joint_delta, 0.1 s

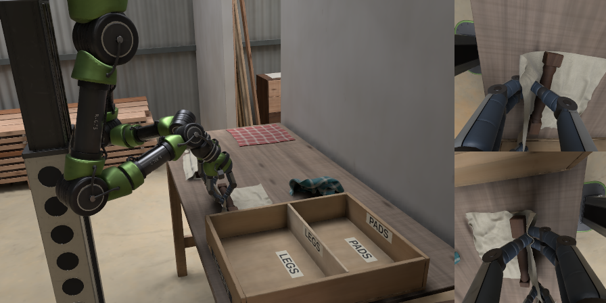R joints -27 -24 130 -22 -66 -150, 369 -122 85, 10 -1 -100, -99 2 -10, 0, tips 0 -5 145, 12 5 146, -12 5 147. L joints -41 -16 123 -28 -73 -139, 371 46 73, 7 0 -100, 100 0 7, 0, tips 0 7 147, 12 -4 148, -12 -6 148. Torso joints 709. Base. Camera 96 -1283 685, 23 91 -35, 96 -26 -4

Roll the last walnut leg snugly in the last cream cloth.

R531557485551421444500t500506497i500495498m500492497 L544545479563452434500t500490495i500509496m500509496 B500500500
